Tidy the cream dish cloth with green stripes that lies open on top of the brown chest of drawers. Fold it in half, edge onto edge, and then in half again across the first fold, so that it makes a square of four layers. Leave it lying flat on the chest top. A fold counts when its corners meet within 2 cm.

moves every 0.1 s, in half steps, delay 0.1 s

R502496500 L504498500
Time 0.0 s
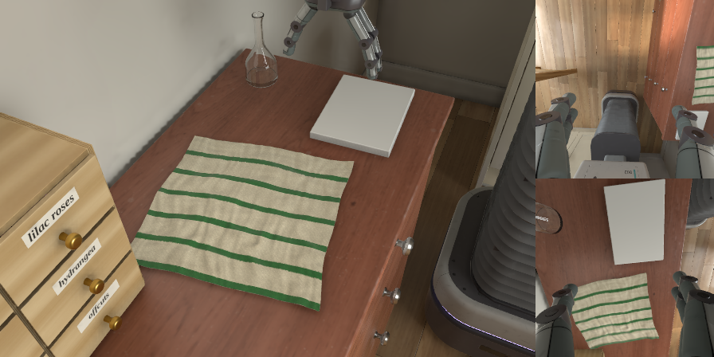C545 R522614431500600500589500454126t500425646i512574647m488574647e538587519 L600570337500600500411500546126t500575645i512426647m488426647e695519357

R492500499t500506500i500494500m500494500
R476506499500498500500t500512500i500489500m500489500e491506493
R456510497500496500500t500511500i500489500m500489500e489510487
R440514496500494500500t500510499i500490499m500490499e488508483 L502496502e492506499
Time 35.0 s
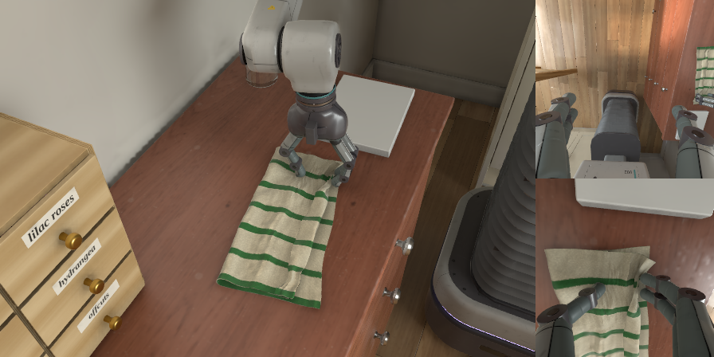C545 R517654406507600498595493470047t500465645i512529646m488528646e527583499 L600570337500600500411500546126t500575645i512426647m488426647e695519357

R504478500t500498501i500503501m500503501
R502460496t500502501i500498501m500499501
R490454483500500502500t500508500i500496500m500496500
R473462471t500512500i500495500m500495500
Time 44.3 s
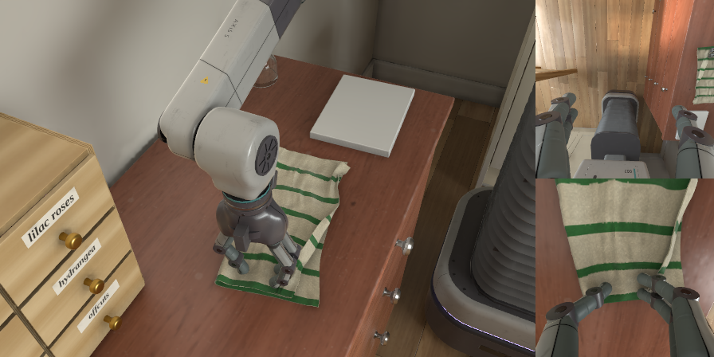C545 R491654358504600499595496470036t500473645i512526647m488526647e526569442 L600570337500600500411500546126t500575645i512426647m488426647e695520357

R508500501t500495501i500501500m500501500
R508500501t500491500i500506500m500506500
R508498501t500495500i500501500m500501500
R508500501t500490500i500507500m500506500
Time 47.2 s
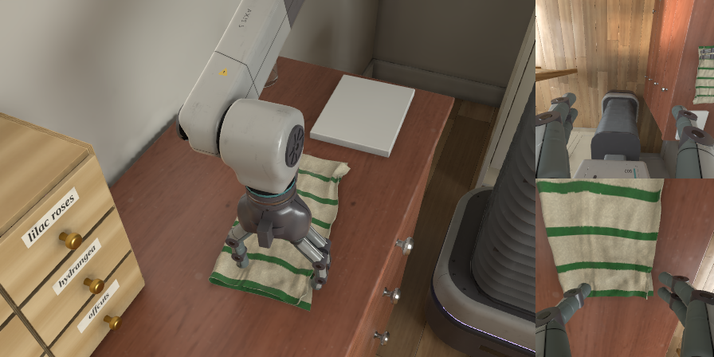C545 R498647356504600499597496478083t500449646i512549647m488549647e526564443 L600569337500600500411500546126t500575645i512426647m488426647e695520357

R494482501498464500500t500508500i500488500m500488500
R494488503500464502500t500505500i500488500m500488500
R494490503500464502500t500505500i500488500m500488500
R492488501500464502500t500506500i500488500m500488500
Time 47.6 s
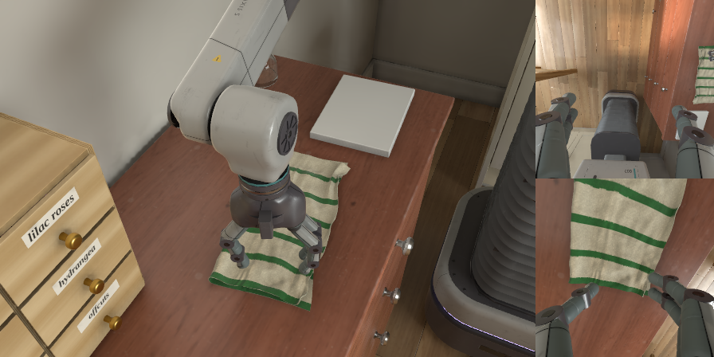C545 R496645356504600499600496505060t500457646i512535647m488535647e526564443 L600570337500600500411500546126t500575645i512426647m488426647e695520357

R492490503500464502500t500510500i500495500m500495500
R494492503500464500500t500512500i500495500m500495500
R494494503500464500500t500511500i500497500m500497500
R494494501498464502500t500502499i500495499m500495499
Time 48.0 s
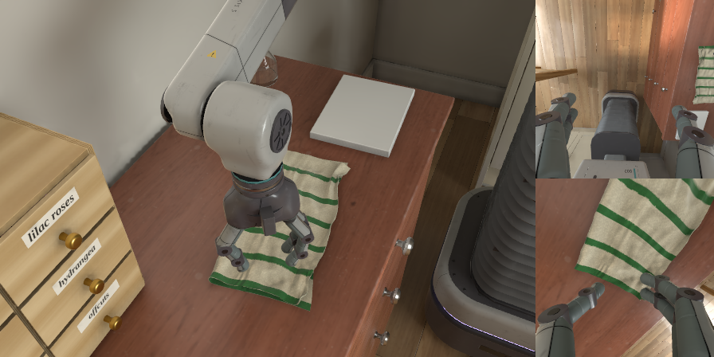C545 R494644356504600500596497529044t500467646i512528647m488528647e527564442 L600569337500600500411500546126t500575645i512426647m488426647e695520357

R496496502498464502500t500501500i500499500m500499500
R498496502500464502500t500502500i500499500m500499500
R498498502500464502500t500506499i500498499m500498499
R498498502500464502500t500501500i500501500m500501500e501514492
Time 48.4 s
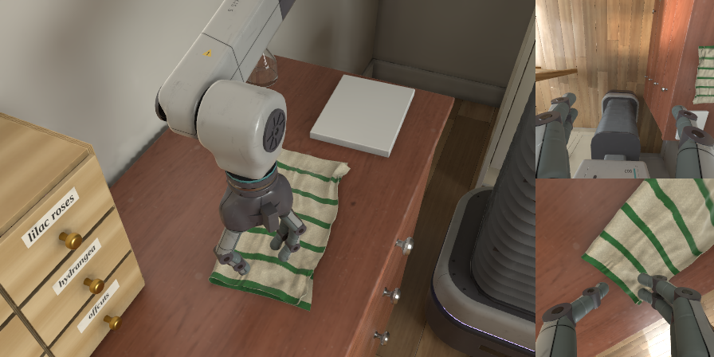C545 R493644356502600500584498554038t500471645i512526647m488526646e527564442 L600569337500600500411500546126t500575645i512426647m488426647e695520357

R496498504500464502500t500501500i500501500m500501500
R496498504498464500500
R498502502498462500500
R498500502500464502500
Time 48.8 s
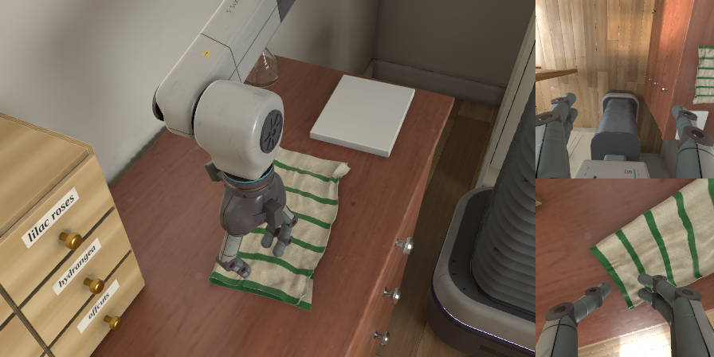C545 R491644357502600500566499575036t500473645i512526646m488526646e526566442 L600570337500600500411500546126t500575645i512426647m488426647e695519357

R498498502500464502500
R498498502500464502500
R498498502498464502500
R498498502498472500500
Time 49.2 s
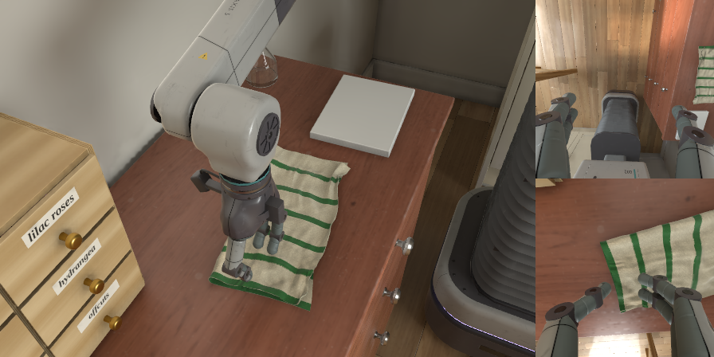C545 R490645356501600500540500592036t500473645i512526646m488526646e526566442 L600570337500600500411500546126t500575645i512426647m488426647e695519357

R498498502500480500500
R502498502500488502500
R504496500500494502500
hold
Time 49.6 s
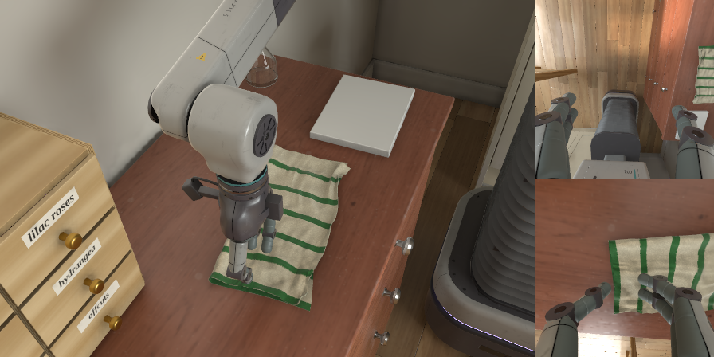C545 R489645356500600500530500595036t500473645i512526646m488526646e526567442 L600570337500600500411500546126t500575645i512426647m488426647e695519357

hold
R506514501500502500500
R508530499500504500500e499526486
R510536497500504500500
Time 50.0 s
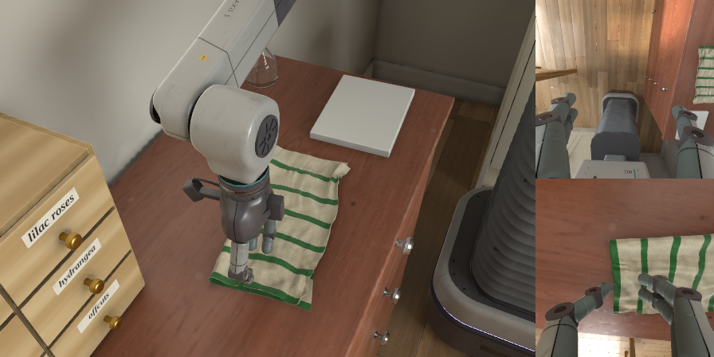C545 R490648356500600500531500595036t500473645i512526646m488526646e526569441 L600569337500600500411500546126t500575645i512426647m488426647e695519357

R508530497500504500500
R508516499
hold
R504496502
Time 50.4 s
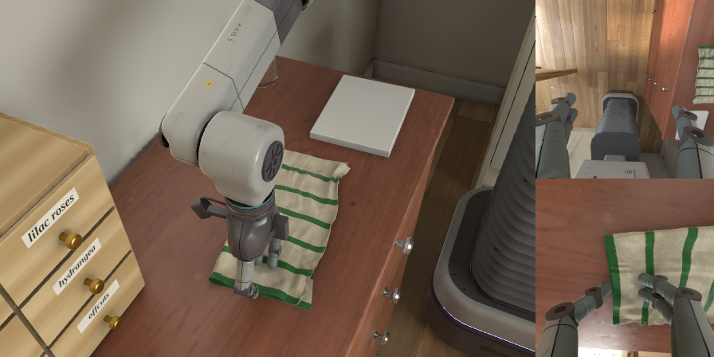C545 R491654355501600500533500594036t500473645i512526646m488526646e526570441 L600570337500600500411500546126t500575645i512426647m488426647e695519357

hold
hold
R502498502
R502502502
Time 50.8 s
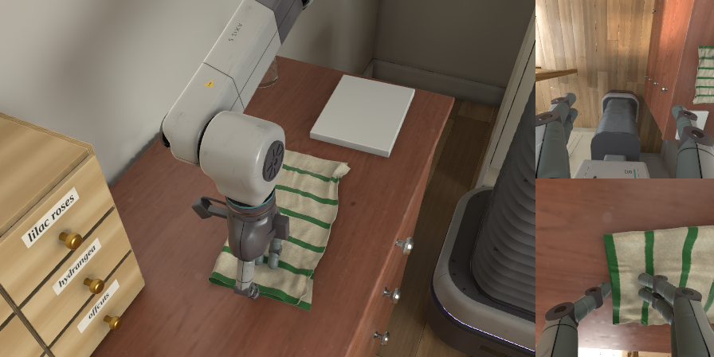C545 R491654355501600500533500594036t500473645i512526646m488526646e526571441 L600570337500600500411500546126t500575645i512426647m488426647e695519357

R502502502
R504502502
R504502502
R504504502t500502500i500498500m500498500
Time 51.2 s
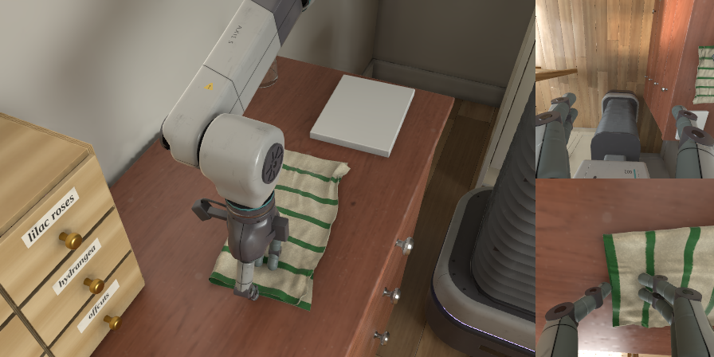C545 R491654356501600500533500594036t500473645i512526646m488526646e526571440 L600569337500600500411500546126t500575645i512426647m488426647e695519357

Rt500505500i500496500m500496500
Ri500496501m500496501
Rt500504500
Rt500504501i500496501m500496501
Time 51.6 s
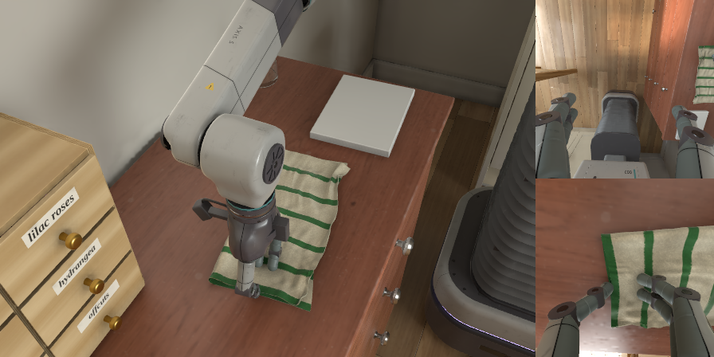C545 R491655356501600500533500594029t500477645i512523646m488523646e526571440 L600569337500600500411500546126t500575645i512426647m488426647e695520357

R502504500t500504500i500496500m500495500
Rt500505500i500495500m500495500
R502502500500500502500t500506500i500495500m500495500
Rm500495500
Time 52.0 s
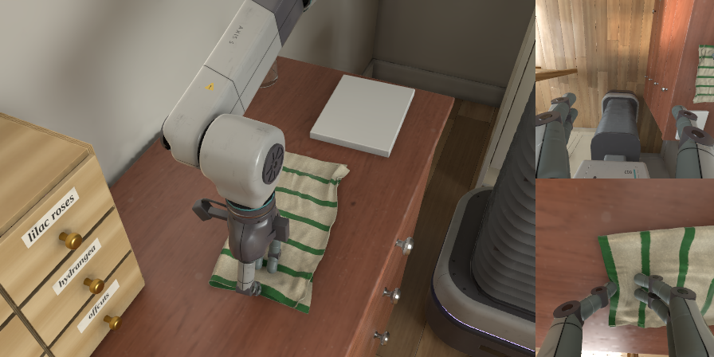C545 R491655356501600500533499594020t500482646i512519646m488519646e526571440 L600570337500600500411500546126t500575645i512426647m488426647e695520357

Rt500505500i500496500m500496500
Rt500506500i500496501m500496501
Ri500496501m500496501
Rt500505500i500496501m500496501
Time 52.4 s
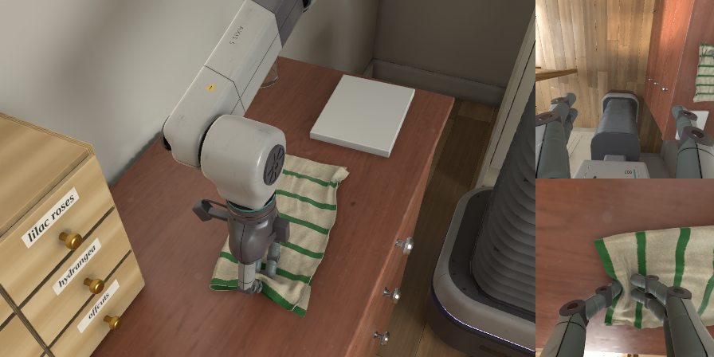C545 R491654355500600500533500594010t500488646i512515646m488515646e526571440 L600570337500600500411500546126t500575645i512426647m488426647e695520357

Rt500506500i500495500m500495500
Rt500506500i500494500m500494500
Rt500506500i500494500m500494500
Rt500506499i500495500m500495500
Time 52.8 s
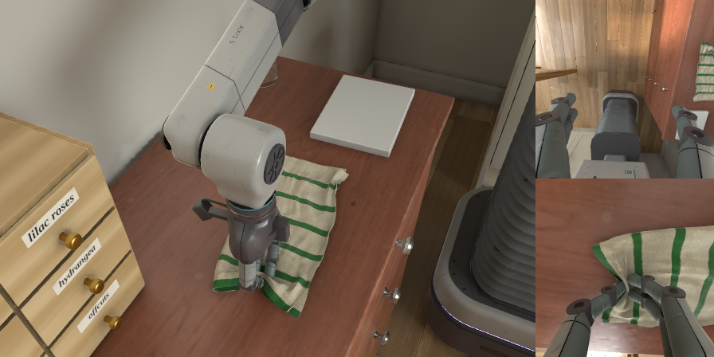C545 R491654355500600500533500594000t500493646i512510647m488510647e526571440 L600569337500600500411500546126t500575645i512426647m488426647e695520357

Rt500502499i500494500m500494500
Rt500504498i500497499m500497499
R502504502t500507497i500495498m500495498
R502502502t500511495i500493496m500493496
Rt500513494i500491496m500491496
R504502502
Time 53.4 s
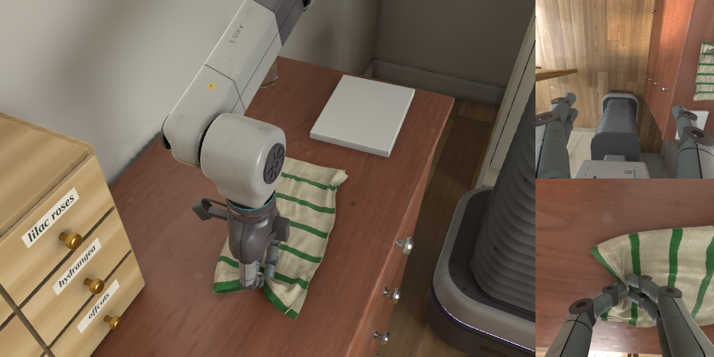C545 R491654355500600500533500594000t500494646i512508647m488508647e526571440 L600570337500600500411500546126t500575645i512426647m488426647e695520357

hold
hold
hold
R503486508492500503500
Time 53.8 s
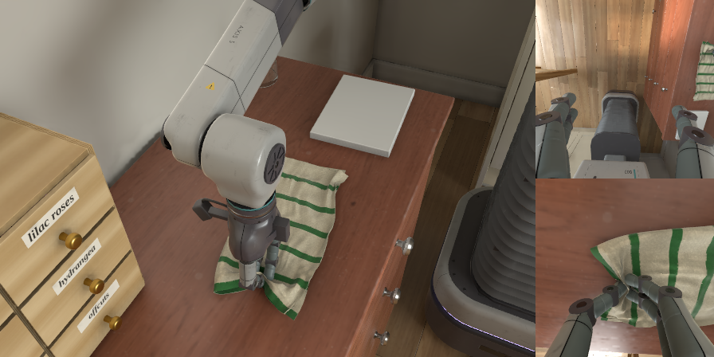C545 R491654355500600500533500594000t500494646i512508647m488508647e526571440 L600569337500600500411500546126t500575645i512426647m488426647e695519357

R506470515483498506500
R511454527477498508500e488466575
R516448540473500509500
R520450554469500511500
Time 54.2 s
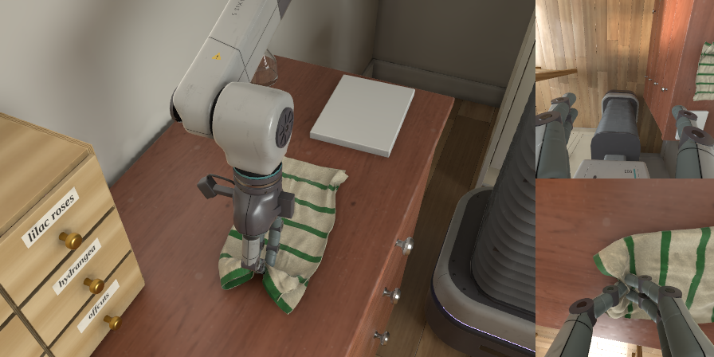C545 R493645362493598481532520593000t500495646i512508647m488508647e523565458 L600569337500600500411500546126t500575645i512426647m488426647e695520357

R525458567467500511500
R528470575471500509500
R530480576475500507500
R532488578477500508500
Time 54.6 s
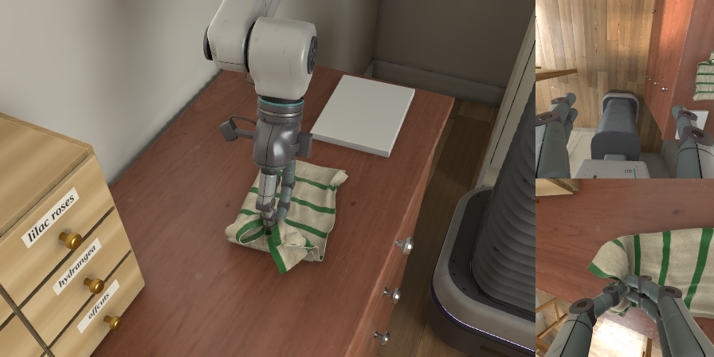C545 R497640375487591462530540587000t500495646i512508647m488508647e524574490 L600569337500600500411500546126t500575645i512426647m488426647e695520357

R532496578477502508500e538614617
R532504580481502506500
R530512582485500505500
R528520573490500503500
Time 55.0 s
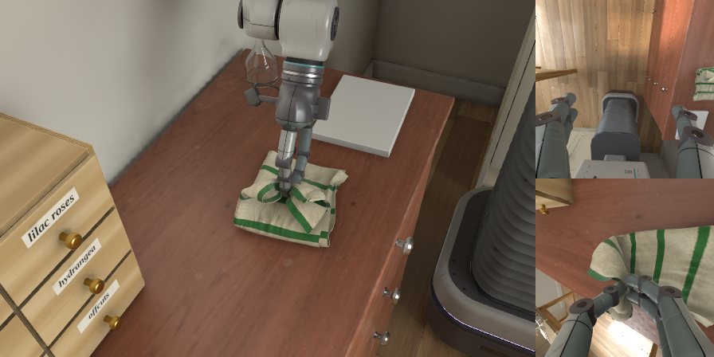C545 R504641392482584449527554579000t500495646i512508647m488508647e536600513 L600569337500600500411500546126t500575645i512426647m488426647e695520357

R527526569494500501500
R522526557
R518524544498500500500
R515524534
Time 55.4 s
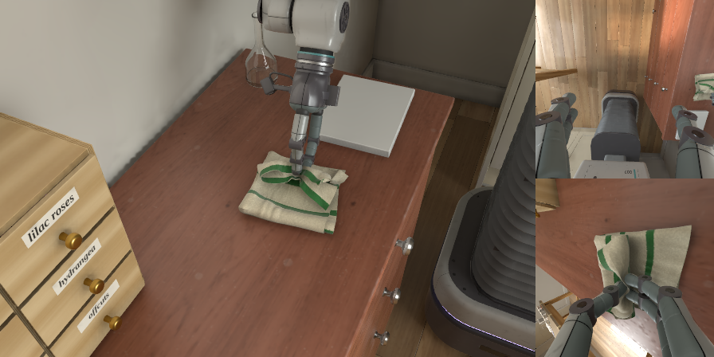C545 R508647404481582446527557577000t500495646i512508647m488508647e550613524 L600569337500600500411500546126t500575645i512426647m488426647e695520357

R511522527
R506512515
hold
hold
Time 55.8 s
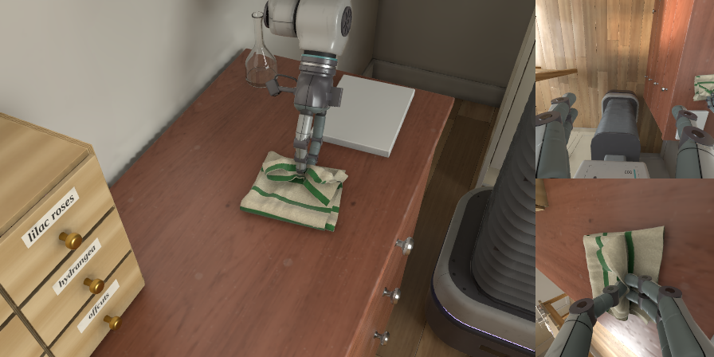C545 R509650408481582446527558577000t500495646i512508647m488508647e554616527 L600569337500600500411500546126t500575645i512426647m488426647e695520357

hold
hold
R500492496i500492497m500492497
R499488490t500504497i500498498m500497498
R501490492t500491499i500507499m500507499
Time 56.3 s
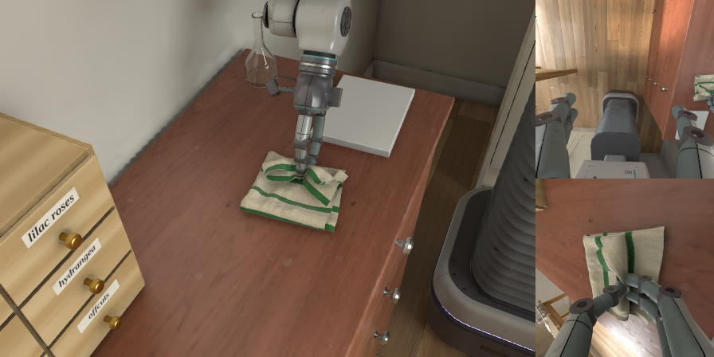C545 R509650407482582446527557577000t500495646i512508647m488508647e552615526 L600569337500600500411500546126t500575645i512426647m488426647e695520357

Rt500482500i500514500m500514500
Rt500481500i500515500m500515500
Rt500488500
Ri500505500m500505500
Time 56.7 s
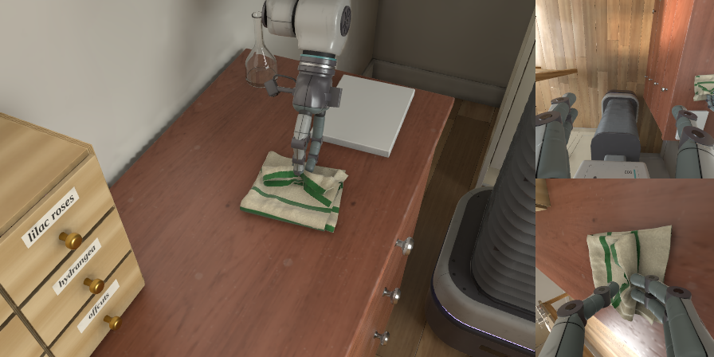C545 R509649406482582446527557577025t500478646i512520646m488520647e552615526 L600570337500600500411500546126t500575645i512426647m488426647e695520357

hold
hold
R505486511508500499500
R510476521516500498500
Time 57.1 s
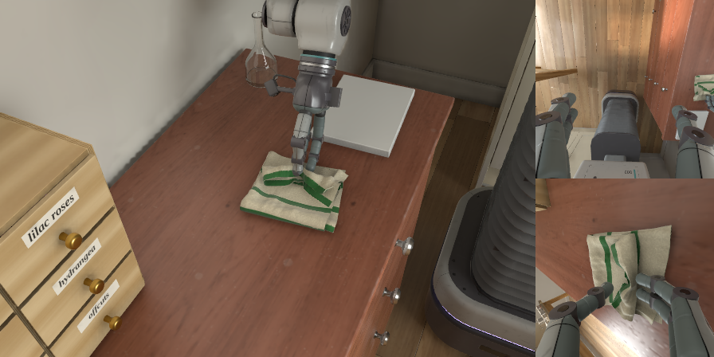C545 R509648408482584449528554579030t500476645i512523646m488523646e551614525 L600570337500600500411500546126t500575645i512426647m488426647e695520357

R513466528523500494500
R513460530527500491500
R508458519529500489500
R505462507531502489500t500503500i500498500m500497500
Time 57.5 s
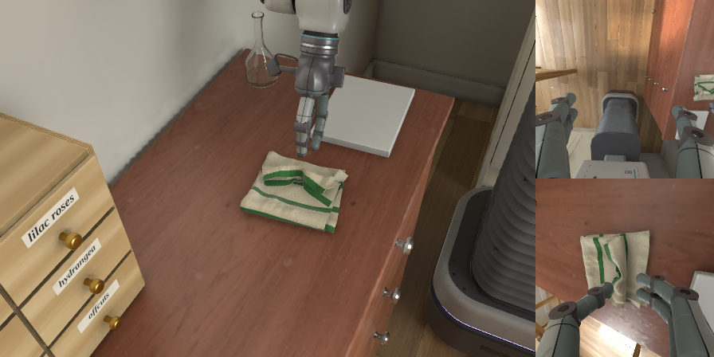C545 R511641413487593464530538587030t500476645i512523646m488523647e545607522 L600569337500600500411500546126t500575645i512426647m488426647e695520357

R509468493533502489500t500505500i500496500m500495500
R516480484531500489500t500505500i500496500
R521494476529500489500t500505500i500496500m500495500
R523502470529500491500t500505500i500496500m500495500
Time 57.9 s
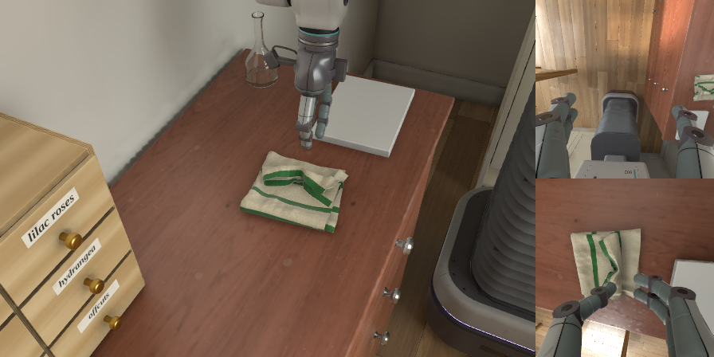C545 R514638410495599487533514593021t500481645i512519646m488518647e532593510 L600570337500600500411500546126t500575645i512426647m488426647e695520357

R521504472523500492500i500496500
R516502480515500494500t500501500i500499500m500499500
Rt500503499i500498499m500497499
R504496500502500500500t500501500i500498500m500499500
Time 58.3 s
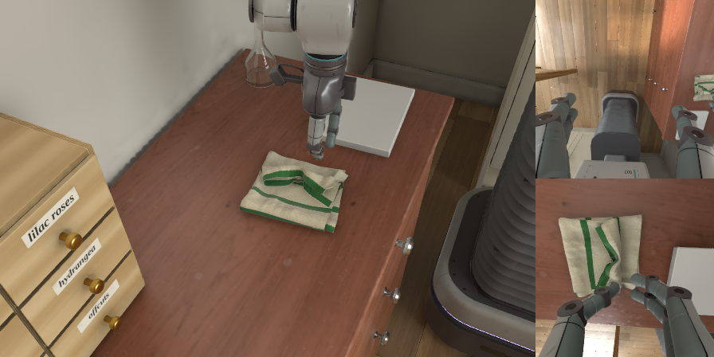C545 R517639406499600500533500594014t500484645i512516646m488515646e527583500 L600570337500600500411500546126t500575645i512426647m488426647e695520357

Rt500502500i500499500m500499500
Rt500504498i500497499m500497499
R502498496t500498500i500500501m500501500
R496504477500502498500
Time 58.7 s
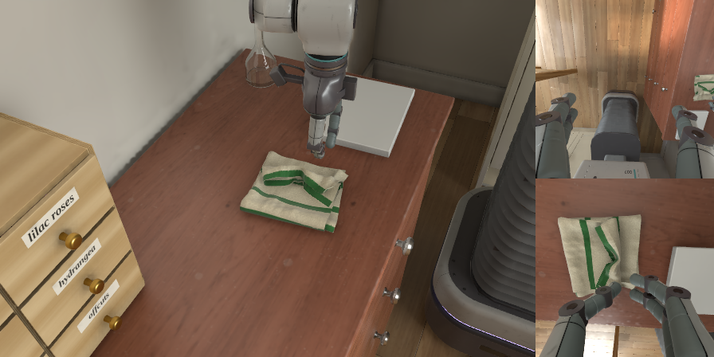C545 R517639406499600500533500594009t500487644i512514646m488513646e527582499 L600569337500600500411500546126t500575645i512426647m488426647e695520357

R488512459502506498500i500501501
R482520438504510498500
R479524427504510496500e478452403
R482528440504508498500e485470416
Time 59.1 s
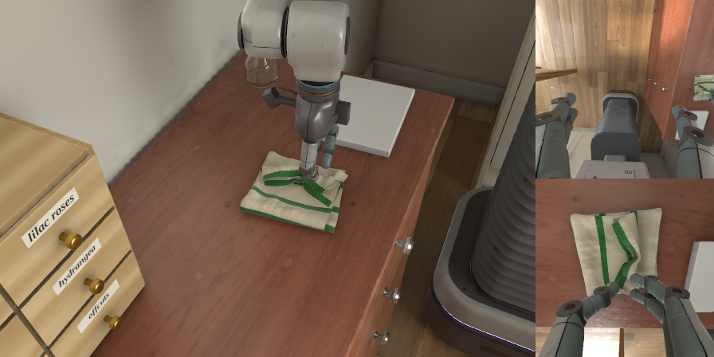C545 R513643393502600504539496592014t500484645i512515647m488515646e523572484 L600570337500600500411500546126t500575645i512426647m488426647e695520357

R490532461502506500500e492486441
R498532484e498500466
R500532498
R502518502
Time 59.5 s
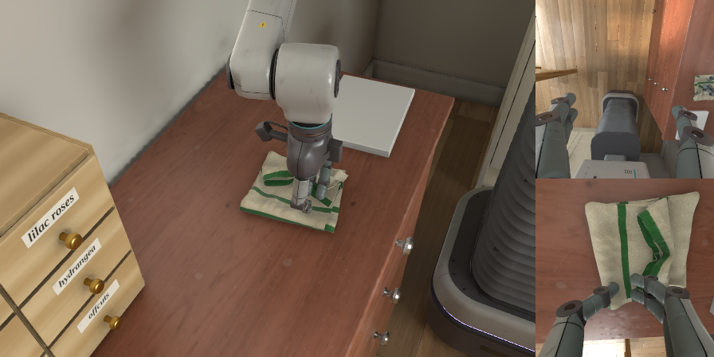C545 R511651388502600505541495591014t500484645i512515647m488515646e522572476 L600569337500600500411500546126t500575645i512426647m488426647e695519357

hold
hold
hold
hold
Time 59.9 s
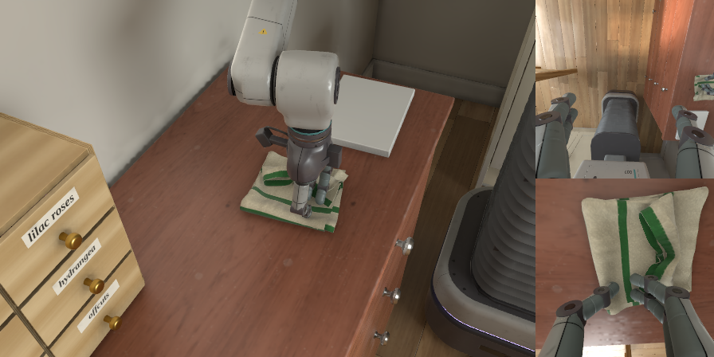C545 R511652388502600505541495591014t500484645i512515647m488515646e522572476 L600570337500600500411500546126t500575645i512426647m488426647e695520357

hold
R502498502
R502500500
R502502500
R504502502
R504502502
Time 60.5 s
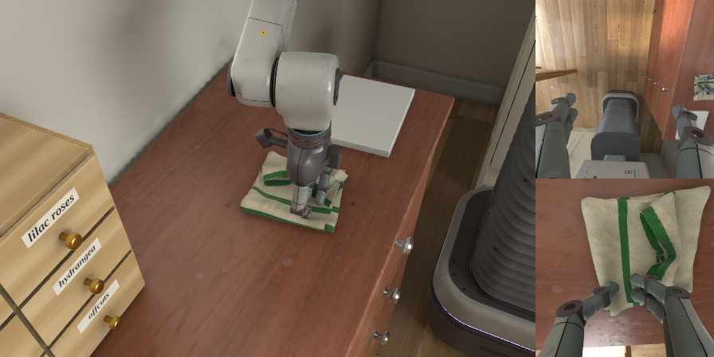C545 R511653388502600505541495591014t500484645i512515647m488515646e522572476 L600570337500600500411500546126t500575645i512426647m488426647e695520357

Rt500497501i500503500m500503501
R504500502
R505500507t500496500m500503500
R505500509t500494500i500504500m500504500
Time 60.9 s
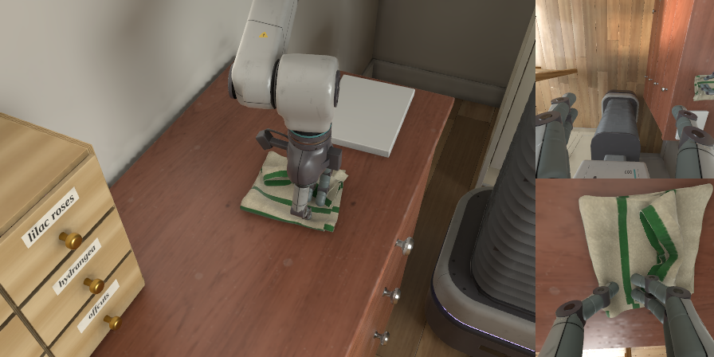C545 R511654388502600504541495591018t500482645i512518647m488517647e522572477 L600569337500600500411500546126t500575645i512426647m488426647e695520357

R505500509i500502500m500502500
R505500509t500492500i500505500m500506500
R505500509i500503500m500504500
R505500509t500490501i500506500m500507500
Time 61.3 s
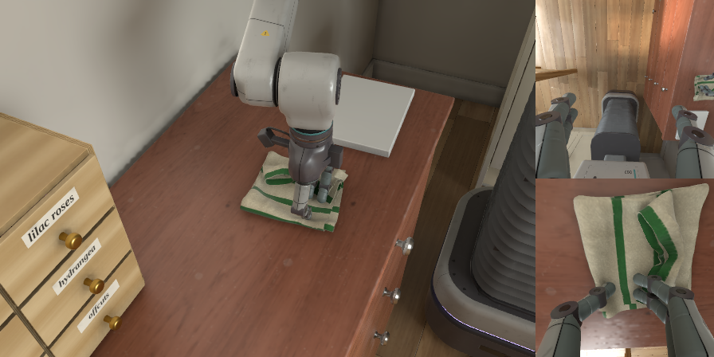C545 R512654389502600504541495591026t500477645i512521647m488520647e522573478 L600570337500600500411500546126t500575645i512426647m488426647e695520357

R505498509t500492501i500504500m500504500
R505500509t500489501i500507500m500508500
R505500507i500504500m500504500
R505500507t500489501i500506500m500506500
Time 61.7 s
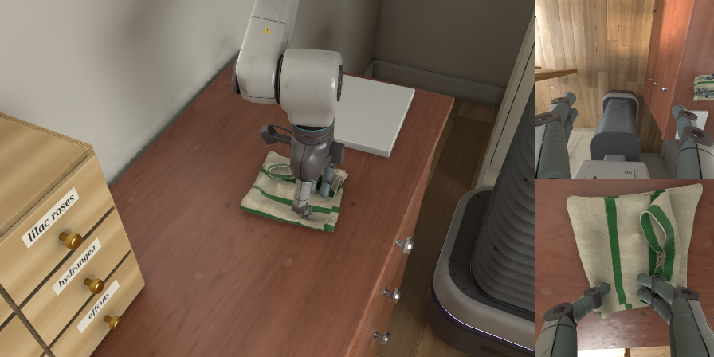C545 R513654391502600504541496591041t500469645i512527647m488528646e522573480 L600569337500600500411500546126t500575645i512426647m488426647e695520357

R505500509t500491501
R505500509t500489500i500506500m500506500
R505500509t500491500
R505500509t500490500i500506500m500506500
